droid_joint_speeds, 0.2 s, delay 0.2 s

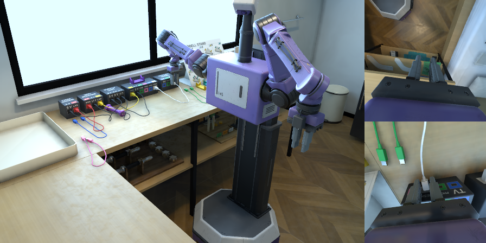R joints 151 63 -112 82 79 -70 -35, -111 -730 56, 0 -4 -100, 100 1 0, 25. L joints 160 -14 -57 114 49 -81 -41, 330 486 277, 0 0 -100, 0 100 0, 24. Torso joints 682. Base. Camera 1181 923 801, -57 -69 -45, -77 64 0

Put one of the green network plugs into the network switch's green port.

[-0.01, -0.15, -0.06, 0.15, 0.00, -0.07, -0.03, 0.74, -0.01, 0.01, 0.00, -0.01, 0.00, 0.00, 0.00, 0.75, 0.000, 0.000, 0.000, 0.00]
